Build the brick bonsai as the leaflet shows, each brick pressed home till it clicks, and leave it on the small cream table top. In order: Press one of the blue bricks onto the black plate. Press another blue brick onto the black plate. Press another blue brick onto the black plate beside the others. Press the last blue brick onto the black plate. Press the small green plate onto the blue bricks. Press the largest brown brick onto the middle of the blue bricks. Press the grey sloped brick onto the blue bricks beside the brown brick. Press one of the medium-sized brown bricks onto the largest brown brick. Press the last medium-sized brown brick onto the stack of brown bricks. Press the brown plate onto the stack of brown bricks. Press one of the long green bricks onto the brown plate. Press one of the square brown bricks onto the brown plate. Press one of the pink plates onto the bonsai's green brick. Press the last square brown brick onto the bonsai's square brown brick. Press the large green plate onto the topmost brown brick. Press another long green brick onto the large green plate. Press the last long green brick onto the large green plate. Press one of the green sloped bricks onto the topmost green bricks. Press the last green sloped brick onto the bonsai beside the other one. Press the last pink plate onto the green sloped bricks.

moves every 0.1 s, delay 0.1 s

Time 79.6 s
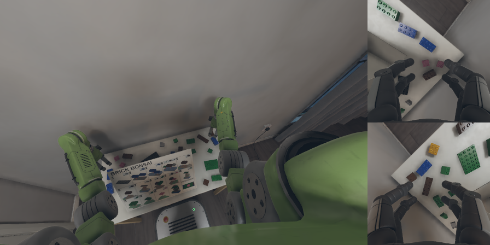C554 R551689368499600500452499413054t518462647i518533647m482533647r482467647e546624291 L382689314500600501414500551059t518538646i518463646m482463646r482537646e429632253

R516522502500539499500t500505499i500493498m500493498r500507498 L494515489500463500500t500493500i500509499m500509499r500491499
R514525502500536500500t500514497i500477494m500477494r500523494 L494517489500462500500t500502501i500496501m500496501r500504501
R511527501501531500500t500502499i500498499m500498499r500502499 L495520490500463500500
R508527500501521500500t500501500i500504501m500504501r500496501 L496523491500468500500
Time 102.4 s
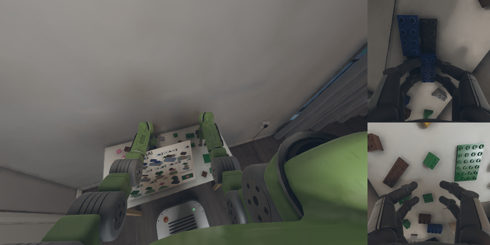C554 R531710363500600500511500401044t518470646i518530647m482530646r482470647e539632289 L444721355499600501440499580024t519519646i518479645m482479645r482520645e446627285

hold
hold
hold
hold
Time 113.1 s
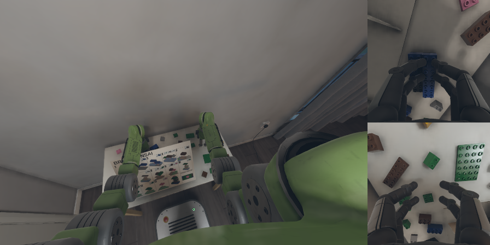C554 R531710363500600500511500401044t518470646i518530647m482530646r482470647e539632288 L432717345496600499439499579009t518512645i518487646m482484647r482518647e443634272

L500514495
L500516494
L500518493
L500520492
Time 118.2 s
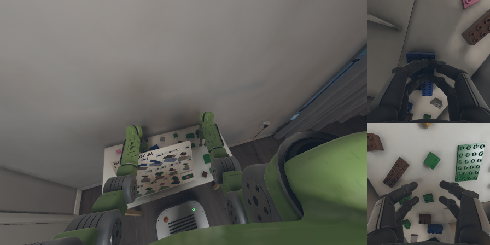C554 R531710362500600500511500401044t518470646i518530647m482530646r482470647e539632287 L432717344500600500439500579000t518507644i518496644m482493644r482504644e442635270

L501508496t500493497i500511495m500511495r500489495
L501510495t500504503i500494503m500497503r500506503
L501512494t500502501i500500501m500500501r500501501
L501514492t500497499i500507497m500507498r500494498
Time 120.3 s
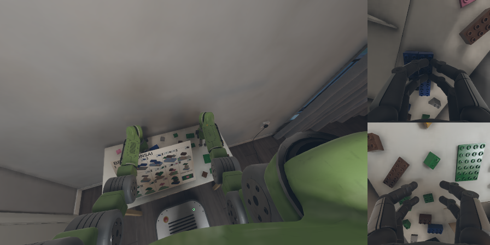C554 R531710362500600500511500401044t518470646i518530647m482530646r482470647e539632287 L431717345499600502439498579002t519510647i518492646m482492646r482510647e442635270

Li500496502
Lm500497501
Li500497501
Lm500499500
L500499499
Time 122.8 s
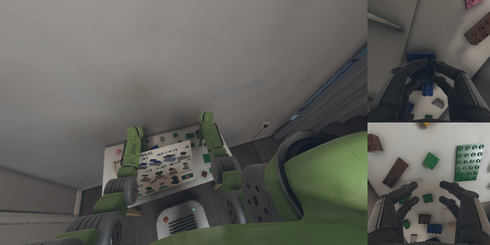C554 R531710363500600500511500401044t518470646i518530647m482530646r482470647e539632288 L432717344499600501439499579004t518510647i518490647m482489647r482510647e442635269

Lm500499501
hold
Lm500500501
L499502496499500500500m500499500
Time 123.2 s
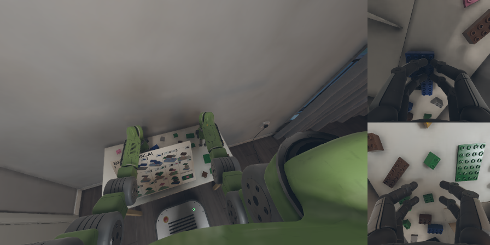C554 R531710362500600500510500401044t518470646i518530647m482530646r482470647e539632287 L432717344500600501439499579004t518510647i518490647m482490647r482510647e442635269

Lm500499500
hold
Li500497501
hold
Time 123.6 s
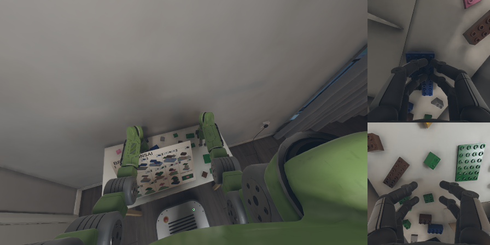C554 R531710362500600500511500401044t518470646i518530647m482530646r482470647e539632287 L432717343500600500439500579004t518510647i518490647m482490647r482510647e442635269

hold
L500499498t500504500i500493500m500495500r500504499
L500496498t500510500i500486500m500488500r500511499
L500490499t500514500i500479500m500484500r500516500
L500486499500499500500t500513500i500487500r500514501
L500486498500495500500i500494500
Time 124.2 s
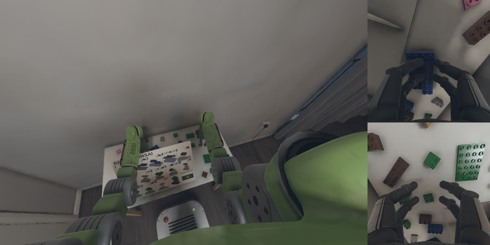C554 R531710362500600500511500401044t518470646i518530647m482530646r482470647e540632286 L433714343500600500439500579030t518522647i518475647m482478647r482521646e443635267

L500487499500488500500r500504500
L500490499500478500500
L500491499500470500500
L500493499500464499500
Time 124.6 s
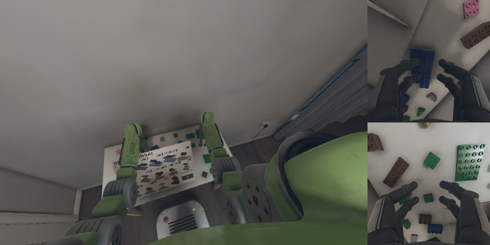C554 R531710362500600500511500401044t518470646i518530647m482530646r482470647e539632287 L433709343500600500422500562039t518527647i518472647m482473647r482527647e443635267

L499495499500460499500
L499496499500460500500
L500496499500460500500
L501497499500461500500
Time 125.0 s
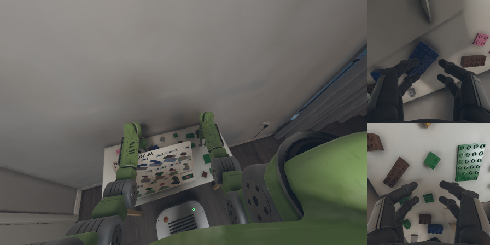C554 R531710362500600500511500401044t518470646i518530647m482530646r482470647e540632287 L432707343500600501401500510039t518527647i518472647m482473647r482527647e443636266

L500497499500463500500
L500498499500470500500
L500498499500477500500
L500498499500485500500
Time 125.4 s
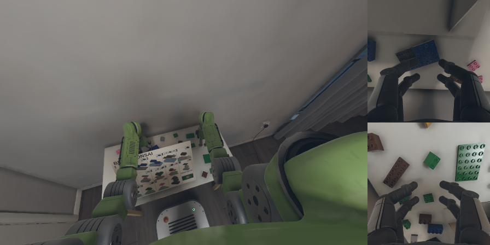C554 R531710362500600500511500401044t518470646i518530647m482530646r482470647e539632287 L433707343500600500408500462039t518527647i518472647m482473647r482527647e443636266

L500498499500491500500
hold
hold
B501501500
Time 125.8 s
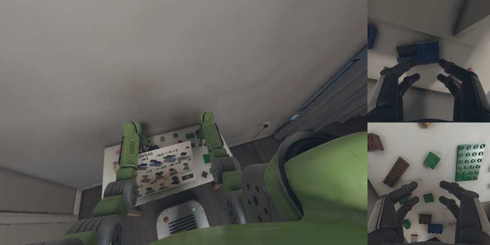C554 R531710362500600500511500401044t518470646i518530647m482530646r482470647e540632287 L433706343500600500413500451039t518527647i518472647m482473647r482527647e443636266

B507507500
B517517500
L497501500500500499500 B525525499
B525526499
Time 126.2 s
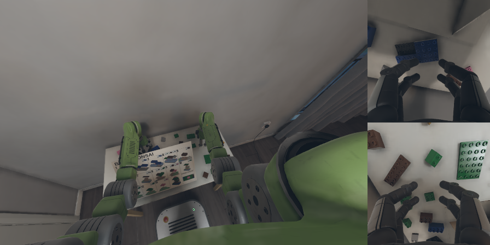C554 R529710363499600500511501401044t518470646i518530647m482530646r482470647e534632290 L431705344499600501413499451039t518527647i518472647m482473647r482527647e437636269

B518519500
hold
hold
hold
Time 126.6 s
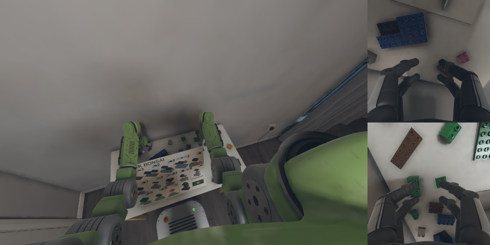C554 R534710360501600500510499401044t518470646i518530647m482530646r482470647e545632283 L435707341502600500413501451039t518527647i518472647m482473647r482527647e448636263

hold
L499500501
hold
hold
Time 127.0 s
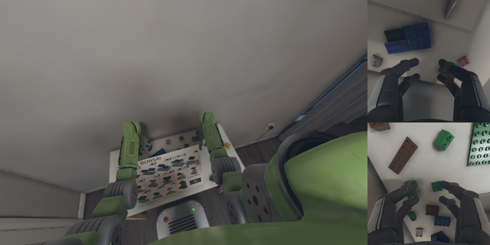C554 R530710363499600500511500401044t518470646i518530647m482530646r482470647e537632288 L431706344500600501413500451039t518527647i518472647m482473647r482527647e440636268

hold
hold
hold
L511496498
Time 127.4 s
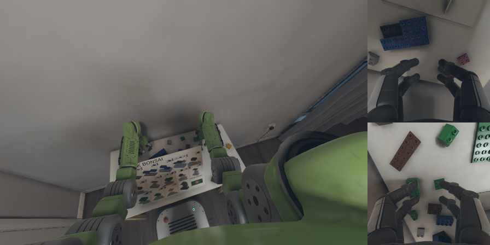C554 R532710362500600500510500401044t518470646i518530647m482530646r482470647e541632286 L433706343501600500413501451039t518527647i518472647m482473647r482527647e444636265

L520496500
L534494501500503500500
L548492501500507500500
L559490501500511500500
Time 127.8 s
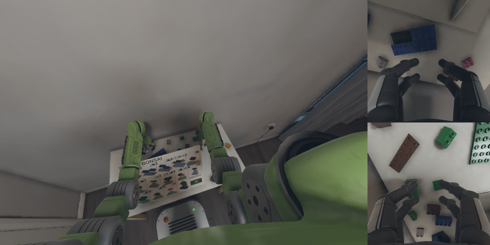C554 R531710362500600500511500401044t518470646i518530647m482530646r482470647e539632287 L443704343500600500411500454039t518527647i518472647m482473647r482527647e448636266

L564490500500515500500
L566491499500518500500
L565494500500520500500
L559500500500521499500
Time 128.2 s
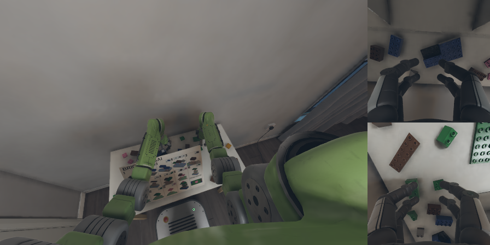C554 R531710362500600500511500401044t518470646i518530647m482530646r482470647e539632287 L471701344499600500403499475039t518527647i518472647m482473647r482527647e457634268

L550507500500520499500
L536513500500516499500
L523516500500511499500
L511515499
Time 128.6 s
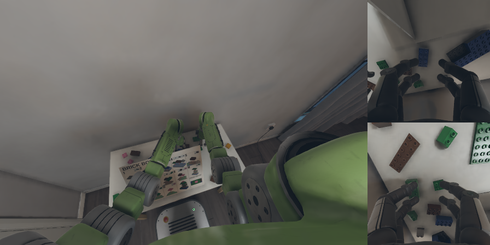C554 R531710362500600500511500401044t518470646i518530647m482530646r482470647e539632287 L490704344499600500400499501039t518527647i518472647m482473647r482527647e464632272

L504512498
L501508498
L500505499
L499502499
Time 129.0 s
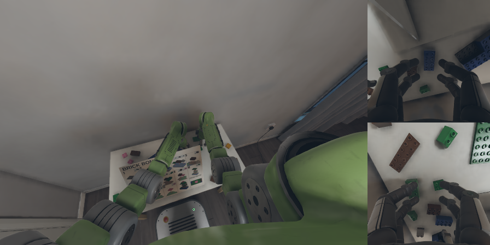C554 R531710362500600500511500401044t518470646i518530647m482530646r482470647e539632287 L492709344499600500400499504039t518527647i518472647m482473647r482527647e465631273

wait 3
R499499499
hold
L499499499
L499499499500501500500
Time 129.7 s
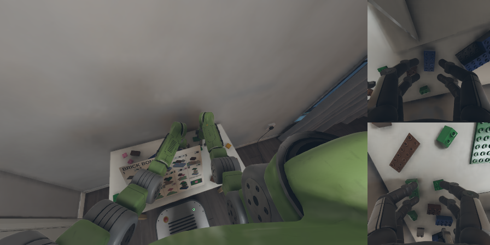C554 R531710362500600500511500401044t518470646i518530647m482530646r482470647e539632287 L492710344500600500400500504039t518527647i518472647m482473647r482527647e465632273

hold
L499499499
hold
L499500499t500497500i500504500m500504500r500497500
L499505499t500495500i500506500m500506500r500495500
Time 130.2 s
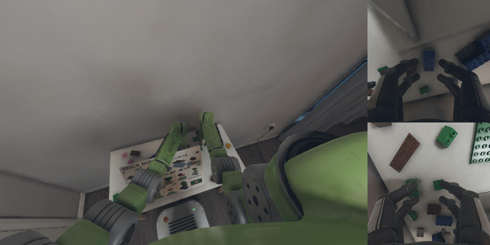C554 R531710362500600500511500401044t518470646i518530647m482530646r482470647e539632287 L492710344500600500400500505038t518527647i518473647m482473647r482527647e465631273

L499510499t500495500i500506500r500495500
L499514499t500495500i500506500m500506500r500495500
L498515499t500495500i500506500m500506500r500495500
L499514499t500495500i500506500m500506500r500495500
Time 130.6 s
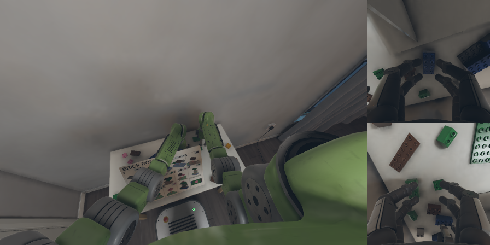C554 R531710362500600500511500401044t518470646i518530647m482530646r482470647e539632287 L492716344500600500400500505024t518520647i518480647m482481647r482521647e466631275

L499511499t500495500i500506500m500506500r500495500
L499507499t500495500i500506500m500506500r500495500
L499504499t500495500i500506500m500506500r500495500
Lt500495500i500505500r500495500
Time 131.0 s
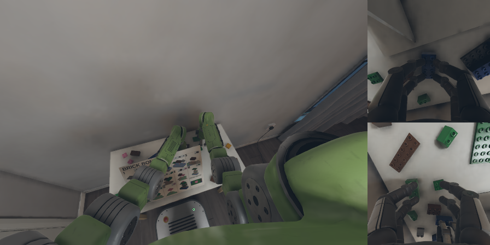C554 R531710362500600500511500401044t518470646i518530647m482530646r482470647e539632287 L492719345500600500400500505011t518514647i518486647m482487647r482515647e466630276

Lt500496500m500501500r500495500
Lt500490496i500516493m500516493r500485494
Lt500482490i500529483m500529483r500471484
Lt500480489i500532481m500532482r500469483
Lt500483490i500528484m500528484r500473485
Lt501484491i500527485m500527485r500474486
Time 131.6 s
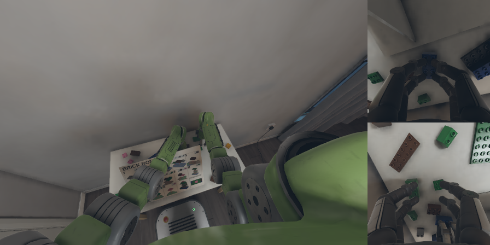C554 R531710362500600500511500401044t518470646i518530647m482530646r482470647e539632287 L492719345500600501400500505008t518512646i518488647m482487647r482515647e466630276

Lt501484492m500526486
Lt501482491i500528484m500528484r500472485
Lt501480489i500532481m500532481r500468482
Rt500502501i500497500m500497500r500503500 L498500498t501479489
R500499497500503500500t500503500i500494499m500495499r500506499 L496494498500503500500m500533481
R501498495500507500500t500512497i500481494m500482495r500519494 L493485498500508500500i500533480r500467481
R499498494500514500500t500503499i500495499m500496499r500505499 L486474497500516500500t501485493i500525487m500525487r500475488
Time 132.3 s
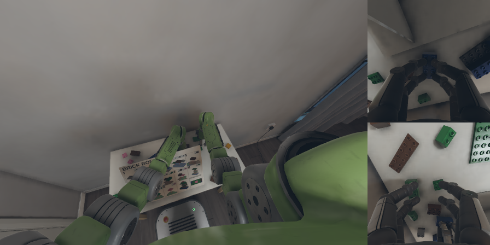C554 R531710361500600500506500400033t518474646i518524646m482524645r482477646e539632285 L490717344500600501401500510008t518512646i518488647m482488647r482515647e465631274

R497498494500521500500t500499501i500503501m500503501r500496501 L477467495500523501500t501484492i500525486r500475487
R496499494500529500500i500509503 L468469493500530501500t501482491i500528484m500528484r500472485
R496499495500534500500t500497501 L462476492500533501500t501480490i500531482m500531482r500469483
R497500496500536500500 L460490492500532501500t501479489i500532481m500533481r500467482
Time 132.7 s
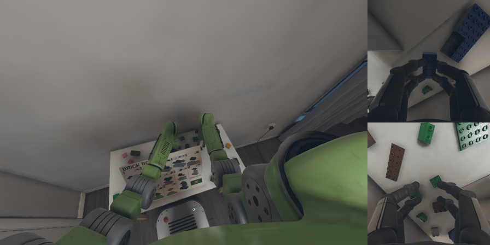C554 R530710360499600500467500406036t518474647i518526646m482526646r482474646e539633284 L478704342500600501412499548008t518512646i518488647m482487647r482515647e458635267

R497501497500537500500 L463503492499528501500
R497501498500537500500 L471511493499521501500
R497501497500535500500 L479512495500515500500r500468482
R498501497500531500500 L486511496500510500500t501482491i500529484m500529484r500471485
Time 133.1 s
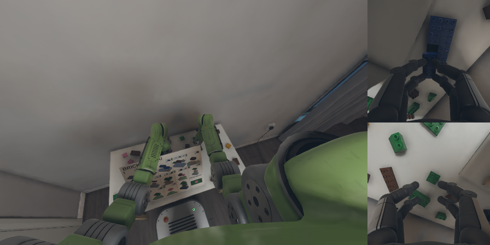C554 R529711359500600501423500436037t518473646i518526647m482527646r482473647e539635283 L466708340500600501433499574008t518512646i518488647m482487647r482515647e454637263

R499502496500527500500 L492508497500506501500t501486493i500524487m500524487r500476488
R499502498500521500500 L496505498
R499502498500515500500 L497504498
R499502498500510500500 L498502498500500500500t501485493
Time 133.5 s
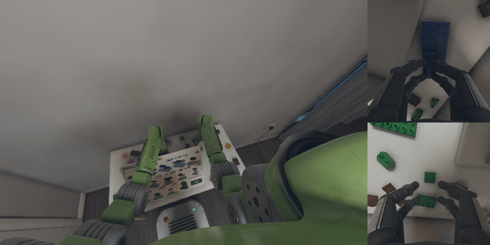C554 R529712358500600500407500464037t518473646i518526647m482527646r482473647e539636282 L463711339499600501437499578008t518512646i518488647m482488647r482515647e453637263

R500502499500506500500
R500502499500503500500
R500502499
R499501499
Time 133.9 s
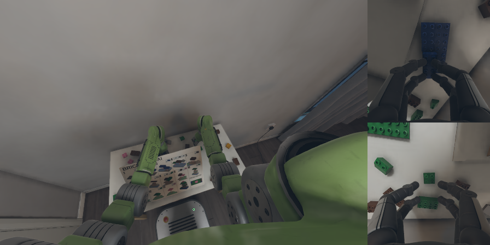C554 R529713358500600500405500470037t518473646i518526647m482527646r482473647e539636282 L463711339499600501437499578008t518512646i518488647m482488647r482515647e453637263

R499500499
hold
hold
hold
hold
hold
R499499499
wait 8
L501500498
L503500497501500499500
